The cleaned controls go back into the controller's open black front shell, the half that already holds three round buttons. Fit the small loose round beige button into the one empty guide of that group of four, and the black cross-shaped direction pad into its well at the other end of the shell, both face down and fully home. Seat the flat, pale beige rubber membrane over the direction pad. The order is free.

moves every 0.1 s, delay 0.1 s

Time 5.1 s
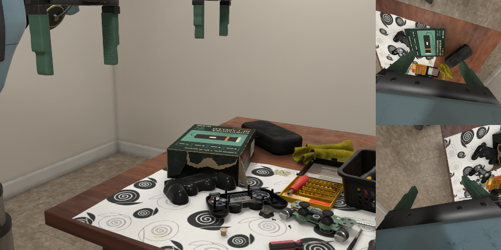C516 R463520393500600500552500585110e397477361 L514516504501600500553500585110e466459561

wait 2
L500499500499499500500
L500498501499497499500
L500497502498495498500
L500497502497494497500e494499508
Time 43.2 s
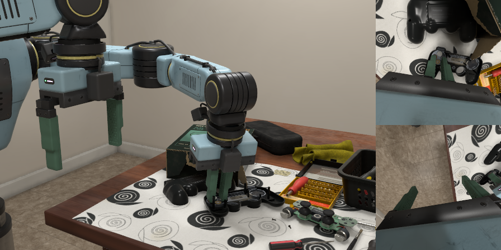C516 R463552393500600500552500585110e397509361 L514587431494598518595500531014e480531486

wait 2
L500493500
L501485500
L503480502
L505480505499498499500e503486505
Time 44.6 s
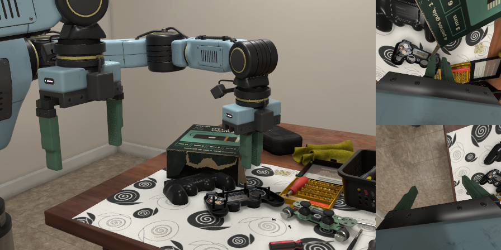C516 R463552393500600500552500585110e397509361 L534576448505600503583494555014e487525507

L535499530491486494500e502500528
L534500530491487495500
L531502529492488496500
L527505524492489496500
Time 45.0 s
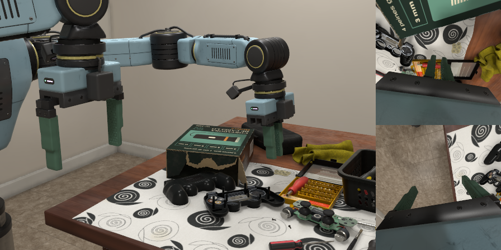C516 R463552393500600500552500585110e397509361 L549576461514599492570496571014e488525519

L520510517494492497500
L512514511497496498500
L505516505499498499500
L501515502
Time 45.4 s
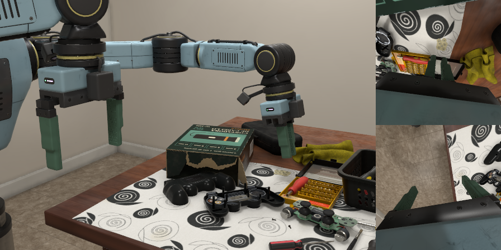C516 R463552393500600500552500585110e397509361 L557580469519597485561500579014e488529524

L500510500
hold
hold
hold
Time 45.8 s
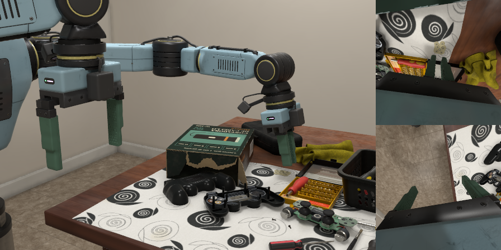C516 R463552393500600500552500585110e397509361 L558584469519597485560500580014e488531524

L499501500500500500521
L498503501
L497504502
L497505502501500500500
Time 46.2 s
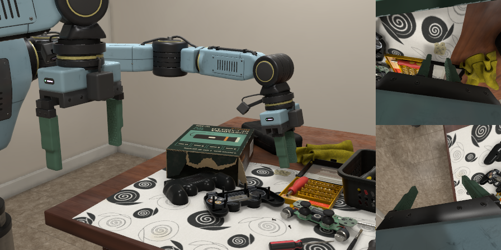C516 R463552393500600500552500585110e397509361 L557584470519597485560500580033e488531525

L498506502
L498507501
L499507501
L500506501500500499500
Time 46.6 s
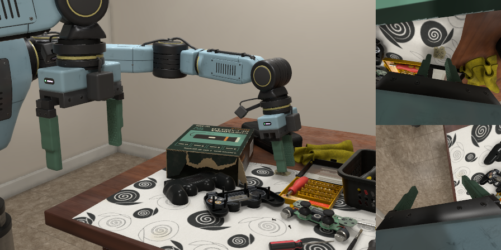C516 R463552393500600500552500585110e397509361 L556587470519597486560500580035e488532526

L500505500
L500504500
hold
hold
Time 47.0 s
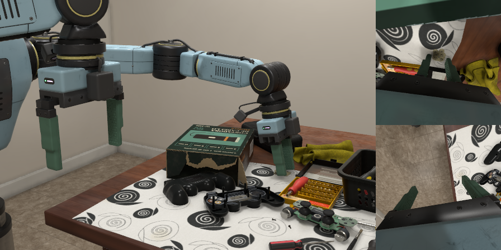C516 R463552393500600500552500585110e397509361 L556589470520597486560499580035e488533527

hold
hold
hold
hold
L500501500
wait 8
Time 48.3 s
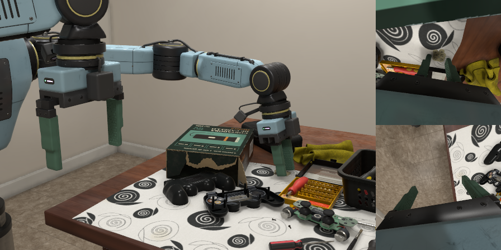C516 R463552393500600500552500585110e397509361 L556590470520597486560499580035e488533526

L500500500
L500499500
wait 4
L500501500
hold
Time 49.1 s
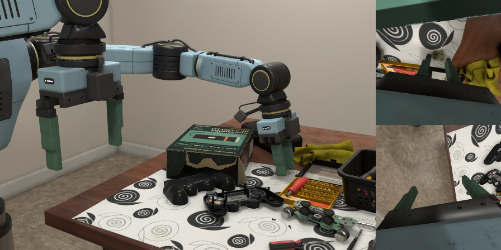C516 R463552393500600500552500585110e397509361 L556589470520597486560499580035e488533526

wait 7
L500501500
hold
hold
hold
hold
hold
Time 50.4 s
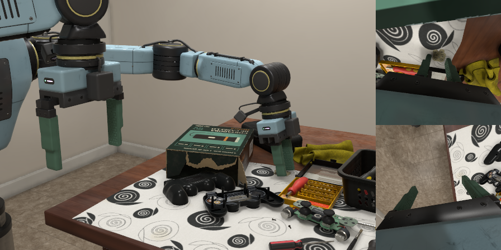C516 R463552393500600500552500585110e397509361 L556590470520597486560499580035e488533526

hold
hold
L500500500
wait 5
L500499500
hold
hold
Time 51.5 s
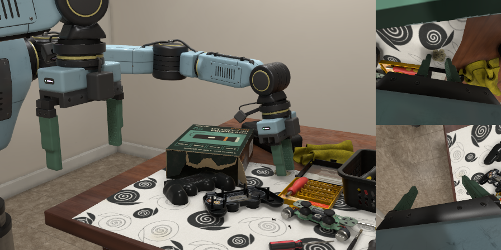C516 R463552393500600500552500585110e397509361 L556589470520597486560499580035e488533527

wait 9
L500501500
hold
hold
hold
hold
hold
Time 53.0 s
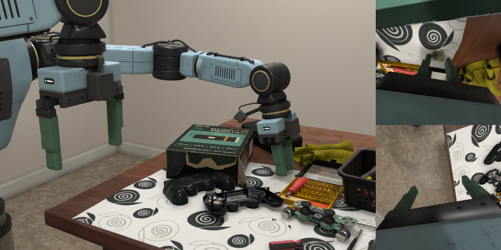C516 R463552393500600500552500585110e397509361 L556590470520597486560499580035e488533527

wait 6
L500499500
hold
hold
hold
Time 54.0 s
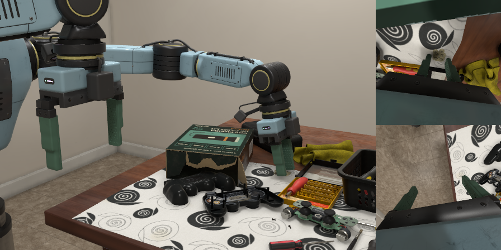C516 R463552393500600500552500585110e397509361 L556589470520597486560499580035e488533527

L500501500500500500497
hold
hold
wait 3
L500500500500500500497
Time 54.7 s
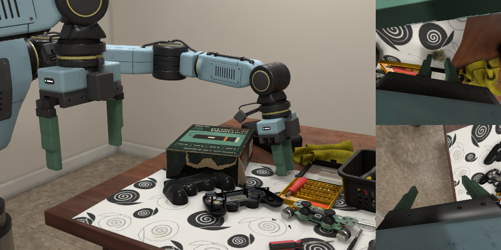C516 R463552393500600500552500585110e397509361 L556590470520597486560499580032e488533527

hold
hold
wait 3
L500500500500500500497
L500500500500500500496
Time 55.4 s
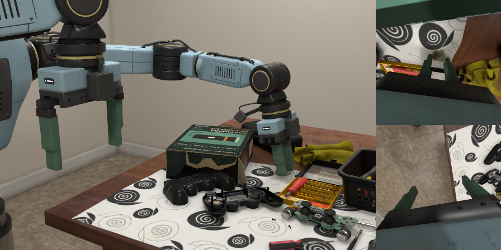C516 R463552393500600500552500585110e397509361 L556590470520597486560499580029e488533527

hold
hold
hold
hold
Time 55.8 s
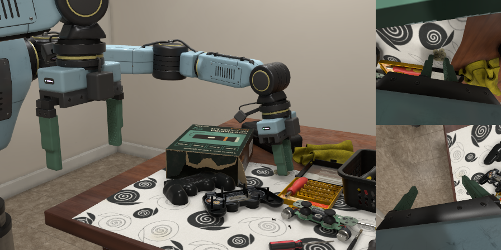C516 R463552393500600500552500585110e397509361 L556589470520597486560499580025e488533527

hold
L500499500500500500510
L500498501500499500500
L498498503500495500500
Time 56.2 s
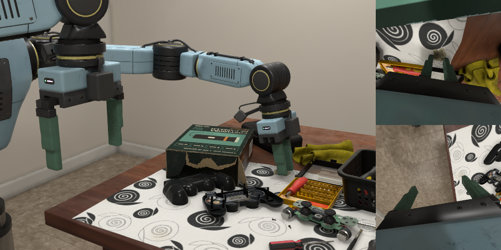C516 R463552393500600500552500585110e397509361 L556589470520597486560499580032e488533527

L496499504501492501500
L497500503501494501500
L499500500500498500500
hold
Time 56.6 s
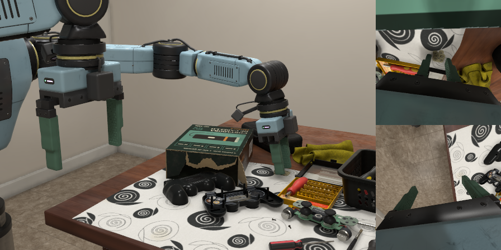C516 R463552393500600500552500585110e397509361 L555589471521597488553499585035e488533528

hold
L500501501
L500502501499500501500
L500502500
hold
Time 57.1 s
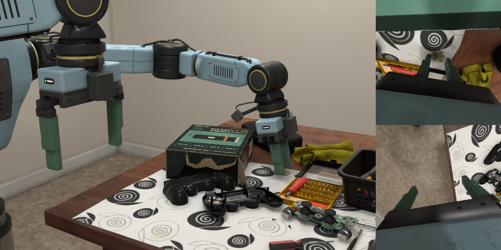C516 R463552393500600500552500585110e397509361 L555589472520597488553500585035e488533528

L500501499
L500501500
hold
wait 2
L500501500500500500497
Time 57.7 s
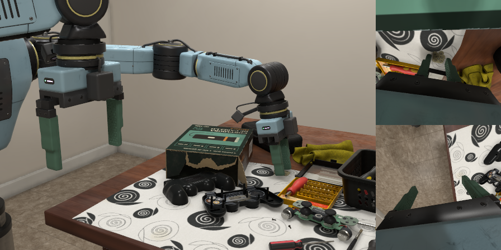C516 R463552393500600500552500585110e397509361 L555590471520597487553500585035e488533528

L500501500500500500496
hold
L500500500500500500497
hold
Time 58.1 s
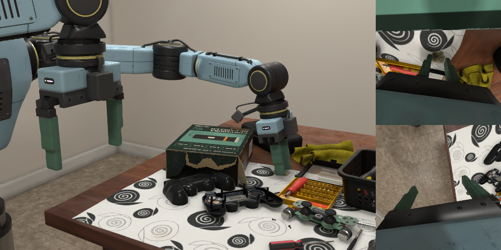C516 R463552393500600500552500585110e397509361 L555590472520597487553500585031e488533528

L500501500500500500497
hold
hold
hold
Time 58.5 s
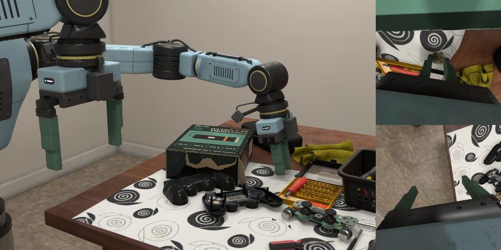C516 R463552393500600500552500585110e397509361 L555590472520597487553500585027e488533528

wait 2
L500499500
L500496500
L500493500
L500491500
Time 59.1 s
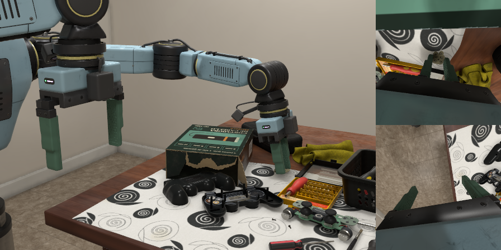C516 R463552393500600500552500585110e397509361 L555589472520597487553500585027e488533528

L500490500
L500490500
L500491500
L500494500
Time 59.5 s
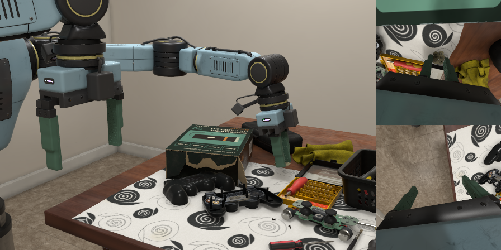C516 R463552393500600500552500585110e397509361 L555585472520597487553500585027e488532528

hold
hold
hold
L499500497502511499500
L497499494505522499500
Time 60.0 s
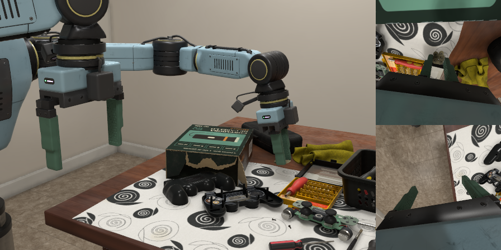C516 R463552393500600500552500585110e397509361 L555584472520597487553500585027e488531528

L495499492506529499500
L494499490506533498500e501496493
L493499491507535498500
L493498490507535498500
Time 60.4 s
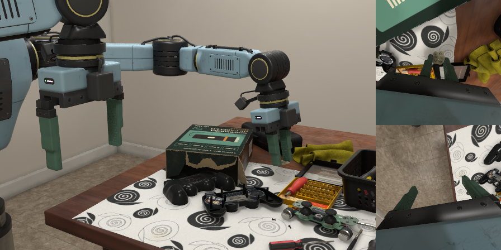C516 R463552393500600500552500585110e397509361 L553583468517598488582492556027e488530526

L494499490506535499500
L494500491506535499500
L494499491506535499500
L494498491505536499500
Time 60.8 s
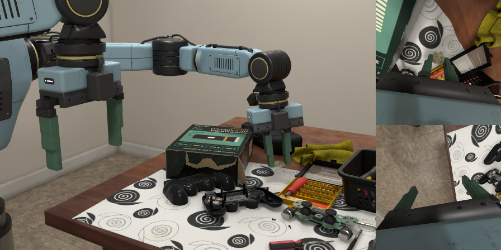C516 R463552393500600500552500585110e397509361 L550583464514599490599487506027e488530522

L494499491505536499500e500497492
L494499491505536499500e499497491
L494498491504536499500e499498491
L494499491504536499500e499499492
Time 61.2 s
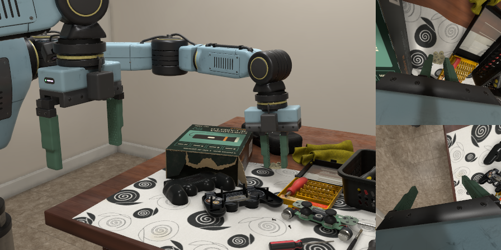C516 R463552393500600500552500585110e397508361 L548582460510599492588487454027e488529517

L494499491504536499500e499498491
R500499500 L493499491504536500500
L493499491503536500500
L494499492502536500500
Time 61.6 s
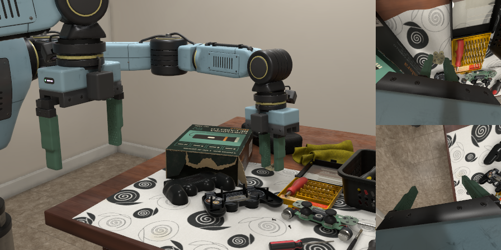C516 R463552393500600500552500585110e397508361 L545582457508599493556490418027e488529513

L495499492502536500500
L494499491502536501500
L494499491502535501500
L494499491502535500500
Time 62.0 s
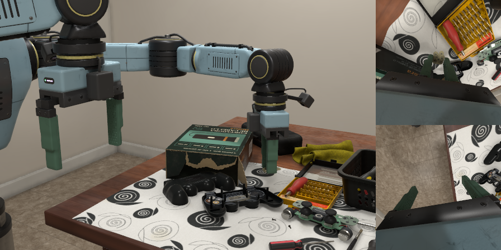C516 R463552393500600500552500585110e397508361 L542581453503600494499494400027e487529509

Re500500500 L495499493501531500500e498496490
L496499494501526501500
L499499497500515500500
hold
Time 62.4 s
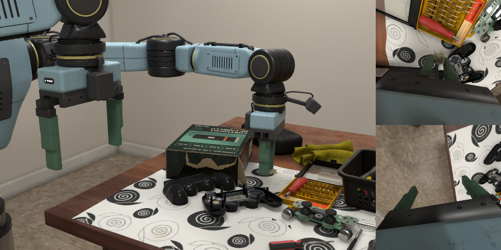C516 R463552393500600500552500585110e397508361 L540581450500600496455497411027e487528504

hold
L500500500500500500500
hold
L499500499
L495500494
L491500488500501500500
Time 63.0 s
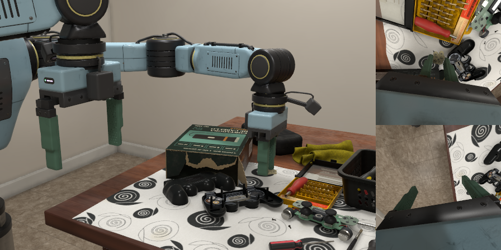C516 R463552393500600500552500585110e397508361 L540581449500600496450497413027e487528504

L488500483
L487500481501501501500
L488501483
L490503486500501500500
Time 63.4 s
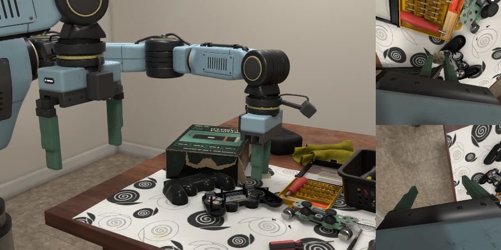C516 R463552393500600500552500585110e397508361 L535581443500600497449497414027e486528501

L494505492
L498506497
L500506499
L500504500
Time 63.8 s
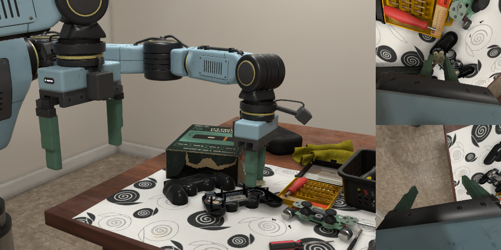C516 R463552393500600500552500585110e397508361 L533582439500600497449497414027e485530499

L500502500
hold
hold
hold
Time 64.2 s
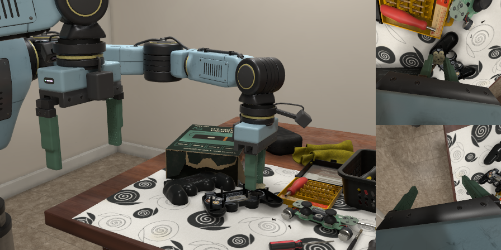C516 R463552393500600500552500585110e397508361 L533584439500600496449497414027e485530499

hold
L501501500
L501502500
hold
L500501500
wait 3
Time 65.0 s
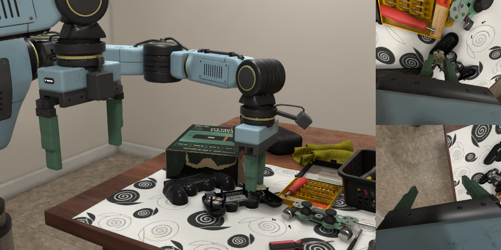C516 R463552393500600500552500585110e397508361 L533584439500600497449497414027e485531498

L500500500500500500506
hold
hold
hold
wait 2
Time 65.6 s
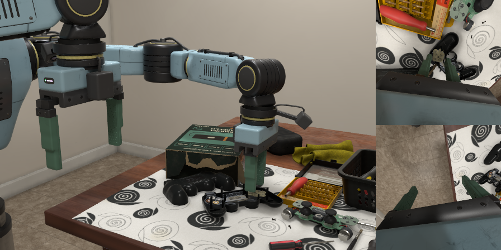C516 R463552393500600500552500585110e397508361 L533584439500600497449497414033e485531498

L500494500
L500487500
L499480500
L498477499
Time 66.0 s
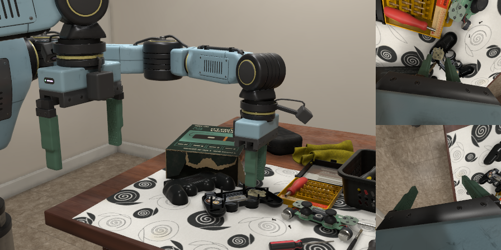C516 R463552393500600500552500585110e397508361 L533581439500600496449497414033e485529498

L493473498
L487469496e500481506
L480465495
L476463494500500501500
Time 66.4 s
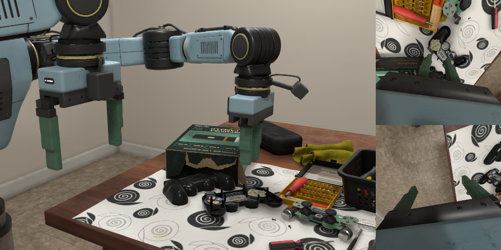C516 R463552393500600500552500585110e397508361 L529568438500600497449497414033e485523500

L477466494
L482472496
L489484497
L496494499
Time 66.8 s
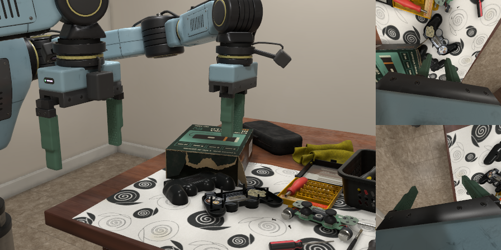C516 R463552393500600500552500585110e397508361 L520555436500600496449497414033e485516502

hold
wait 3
L500501500
hold
hold
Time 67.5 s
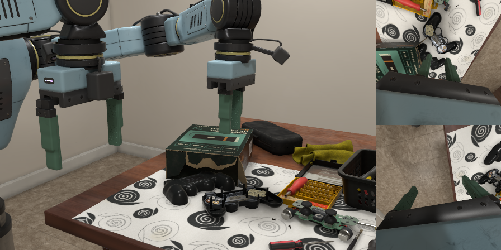C516 R463552393500600500552500585110e397508361 L519554436499600496449497414033e485516502

hold
hold
hold
hold
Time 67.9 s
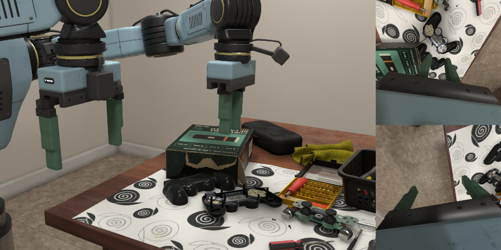C516 R463552393500600500552500585110e397508361 L519554436499600497449497414033e485516502

hold
hold
hold
hold
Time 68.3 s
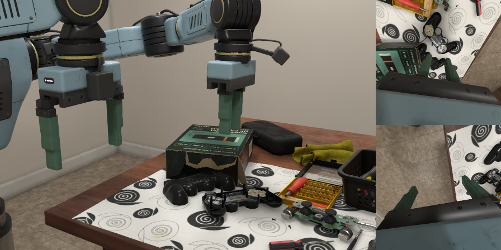C516 R463552393500600500552500585110e397508361 L519554436499600497449497414033e485516502

done
